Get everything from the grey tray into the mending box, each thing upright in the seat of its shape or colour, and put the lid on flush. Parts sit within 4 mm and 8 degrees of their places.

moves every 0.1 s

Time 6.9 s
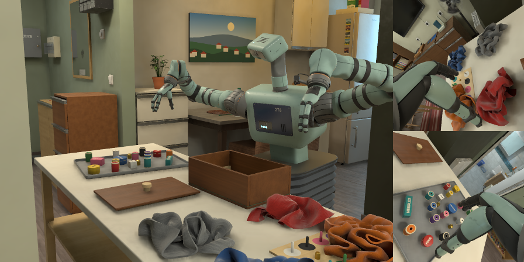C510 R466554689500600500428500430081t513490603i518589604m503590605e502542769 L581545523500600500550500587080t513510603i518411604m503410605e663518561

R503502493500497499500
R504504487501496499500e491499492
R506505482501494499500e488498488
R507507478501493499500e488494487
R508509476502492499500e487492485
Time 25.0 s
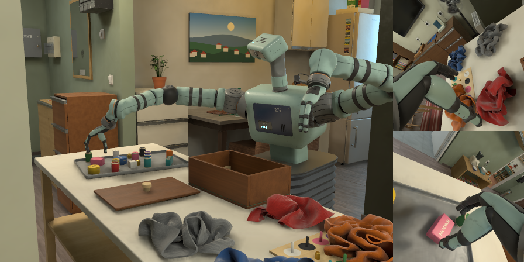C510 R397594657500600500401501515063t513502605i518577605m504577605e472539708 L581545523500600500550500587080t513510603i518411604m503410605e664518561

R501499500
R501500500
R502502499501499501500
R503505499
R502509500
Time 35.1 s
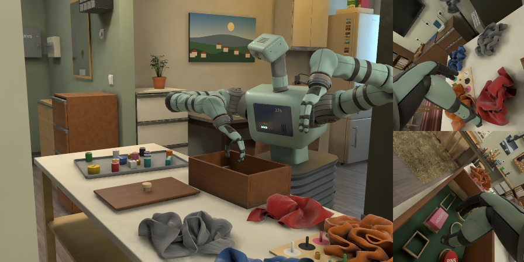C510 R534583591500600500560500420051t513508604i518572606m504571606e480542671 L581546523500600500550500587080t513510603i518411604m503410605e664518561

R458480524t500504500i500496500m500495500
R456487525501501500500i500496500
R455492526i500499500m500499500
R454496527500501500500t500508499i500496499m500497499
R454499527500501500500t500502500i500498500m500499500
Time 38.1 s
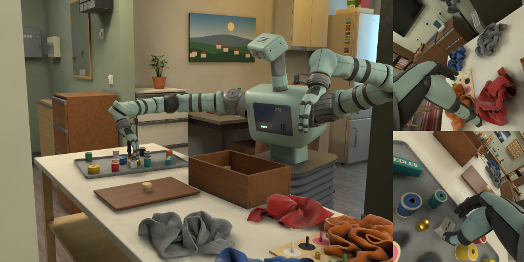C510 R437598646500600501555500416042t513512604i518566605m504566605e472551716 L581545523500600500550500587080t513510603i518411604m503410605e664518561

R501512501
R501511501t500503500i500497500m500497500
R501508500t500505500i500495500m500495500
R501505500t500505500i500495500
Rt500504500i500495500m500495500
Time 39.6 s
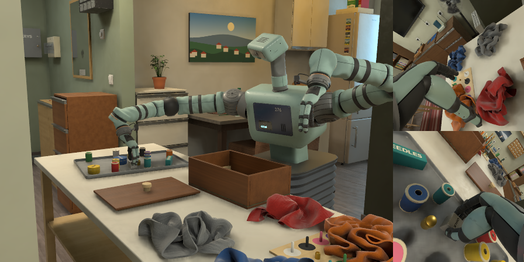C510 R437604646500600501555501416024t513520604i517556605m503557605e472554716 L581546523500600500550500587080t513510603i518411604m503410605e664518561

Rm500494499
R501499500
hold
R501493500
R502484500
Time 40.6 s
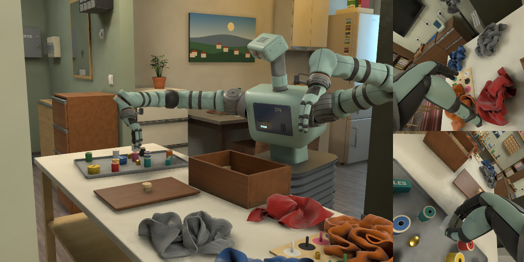C510 R443583644499600501548501412024t513520604i517556605m503556605e473544721 L581545523500600500550500587080t513510603i518411604m503410605e664518561

R533461485499514500500e504477512
R538468483499517499500
R541475482500518499500
R542481482500518499500
R542486481499518499500
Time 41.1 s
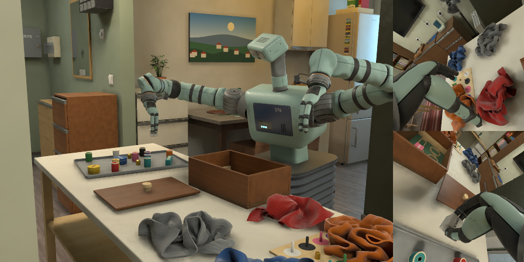C510 R463568634500600501518501402024t513520604i517556605m503556605e475533726 L581545523500600500550500587080t513510603i518411604m503410605e664518561

R542490481499518499500
R542492481499518500500
R542495481499518500500
R542497481500518499500
R542497482500518499500
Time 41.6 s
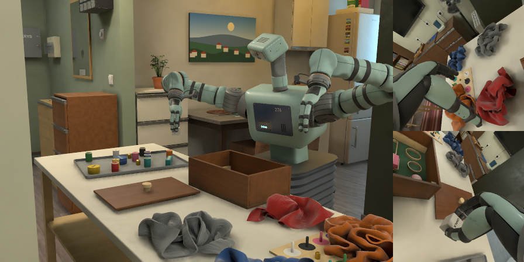C510 R486565623500600501483501401024t513520604i517556605m503556605e474528718 L581546523500600500550500587080t513510603i518411604m503410605e664518561

R542498482499519499500
R542498481499519500500
R542498481500518500500
R542500482500518499500
R542504482499519499500
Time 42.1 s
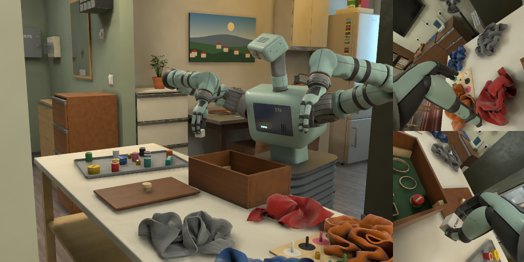C510 R509565611500600501450501413024t513520604i517556605m503556605e477519694 L581546523500600500550500587080t513510603i518411604m503410605e664518561

R541510482499519500500t500517496m501494498
R541517482500518500500
R537526484500516500500
R531536487499514500500
R522542491499510499500
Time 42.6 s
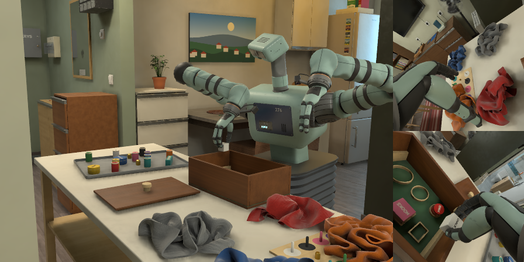C510 R529578601500600501425500434024t512520605i517556605m504557606e492513664 L581546522500600500550500587080t513510603i518411604m503410605e664518561

R514543495499506499500
R508538499499503500500
R503527501499502500500
R501515501
R501505501
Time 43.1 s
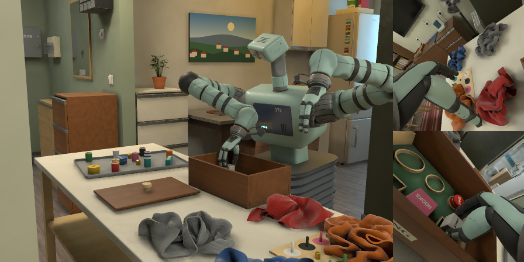C510 R533596599500600500421500439024t512520605i517556605m504557606e496523654 L581546523500600500550500587080t513510603i518411604m503410605e664518561

hold
hold
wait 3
R499499502
hold
hold
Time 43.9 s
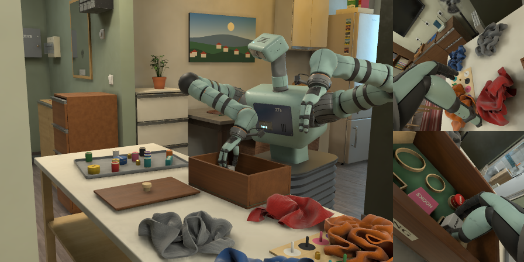C510 R533597599500600500421500439024t512520605i517556605m504557606e496523654 L581546523500600500550500587080t513510603i518411604m503410605e664518561

hold
R499499502501500500500
R499499502501501500500
R499500501
R500502501t502517495m500494497
R500504502
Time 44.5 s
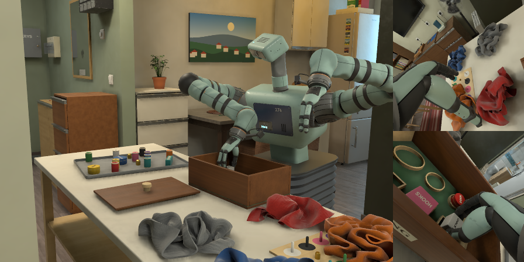C510 R533598599500600501420501439024t512520605i517556605m504557605e496523654 L581546523500600500550500587080t513510603i518411604m503410605e664518561

R500504502
R500506501
R500507501
R500506501
R500504501
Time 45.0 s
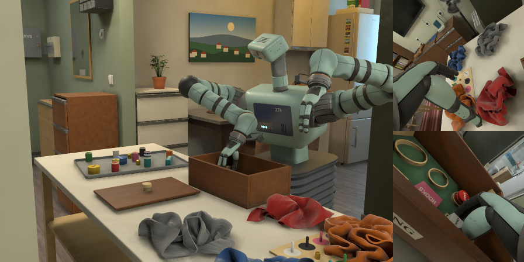C510 R533602599500600501420501439024t513520604i517556605m504557605e496526653 L581546523500600500550500587080t513510603i518411604m503410605e664518561

hold
R500499502
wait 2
Rt501512497i500492498m500496499
Rt500504499i500497499m500498499
Rt500499500i500501500m500501500
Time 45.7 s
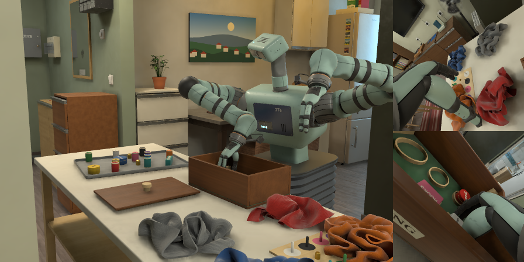C510 R533602600500600501420500439025t512519604i517556605m504557605e496527653 L581546523500600500550500587080t513510603i518411604m503410605e664518561

Rt500499500m500501500
Rt500499500i500502500m500502500
Rt500498500i500503500m500503500
Rt500495500i500507500m500506500
hold
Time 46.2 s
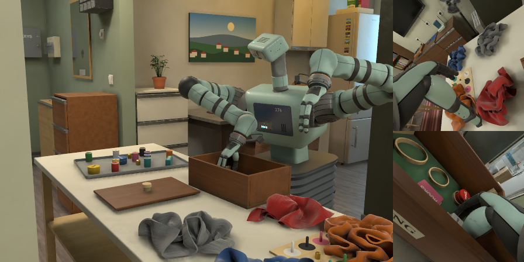C510 R533602600500600501420500439035t512515604i517562605m503562605e496527653 L581546523500600500550500587080t513510603i518411604m503410605e664518561

Rt500498500
hold
hold
R501495501
R501490501
R500486501
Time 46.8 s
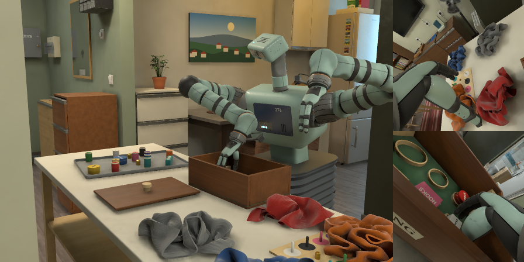C510 R533600599500600500421500439038t512514604i517565605m503564605e496525653 L581546523500600500550500587080t513510603i518411604m503410605e664518561

R500483502
R500483502
R500486502
R500491501
hold
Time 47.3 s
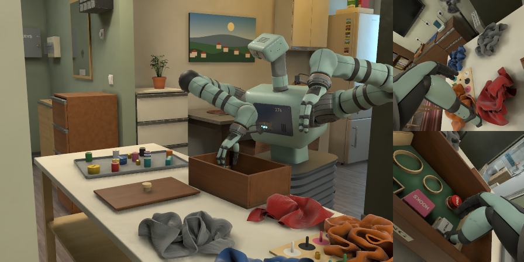C510 R533594600500600501421500439038t512514604i517565605m503564605e496520655 L581546523500600500550500587080t513510603i518411604m503410605e664518561

hold
hold
R500490502
R498481504
R493470508500502500500e495484513
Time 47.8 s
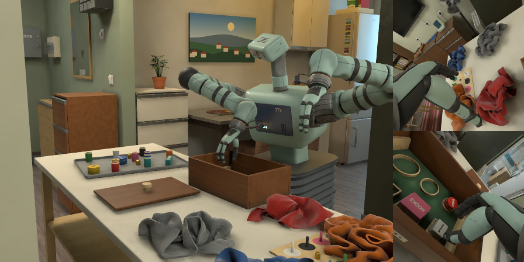C510 R532588600500600500420500440038t512514604i517565605m503564605e496518657 L581546523500600500550500587080t513510603i518411604m503410605e664518561

R488463514500505500500e493478521
R480464522500507500500e491476528
R472469529500510500500e487477536
R468475534500512500500e486482539
R466483536501512501500e485489539
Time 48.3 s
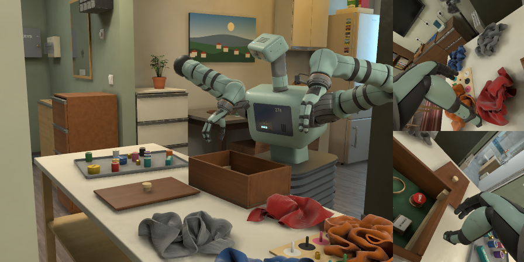C510 R518572614501600499411500454038t512514604i517565605m503564605e490505674 L581546523500600500550500587080t513510603i518411604m503410605e664518561

R464489537501512501500
R463493538501513500500
R463496538501514500500
R463499538501514501500
R463502538501513501500
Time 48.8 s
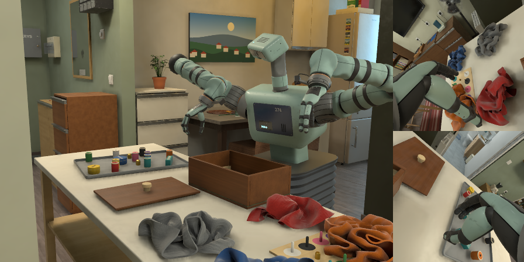C510 R498570635500600499403500477038t512514604i517565605m503564605e484504699 L581546523500600500550500587080t513510603i518411604m503410605e664518561

R463505538501513500500
R463509538501513500500
R464514537501513501500
R467521534501512501500
R471528531500510501500
